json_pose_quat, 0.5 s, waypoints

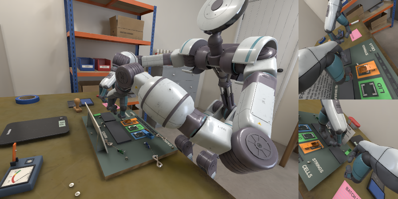R 680 -232 72, 0 0 -100, 90 44 0, 3, tips 24 41 133, 27 75 136, 9 54 93. L 688 -81 51, 0 -1 -100, -21 98 -1, 10, tips 24 -37 133, 26 -79 135, 9 -54 93. Base. Camera 918 527 357, -53 -79 -31, -84 53 9
{"right": {"position": [0.680, -0.232, 0.072], "rotation": [0.002, 0.531, 0.848, 0.000], "gripper": 0.003, "thumb": [0.024, 0.041, 0.133], "index": [0.027, 0.075, 0.136], "middle": [0.009, 0.054, 0.093]}, "left": {"position": [0.688, -0.081, 0.051], "rotation": [0.001, 0.104, -0.995, 0.005], "gripper": 0.010, "thumb": [0.024, -0.037, 0.133], "index": [0.026, -0.079, 0.135], "middle": [0.009, -0.054, 0.093]}, "base": [0.000, 0.000, 0.000]}

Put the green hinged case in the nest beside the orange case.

{"right": {"position": [0.679, -0.235, 0.071], "rotation": [0.001, 0.537, 0.844, 0.000], "thumb": [0.024, 0.042, 0.133], "middle": [0.008, 0.054, 0.093]}, "left": {"position": [0.778, -0.153, 0.058], "rotation": [-0.006, 0.125, -0.992, 0.001], "thumb": [0.024, -0.036, 0.133], "middle": [0.009, -0.054, 0.092]}}
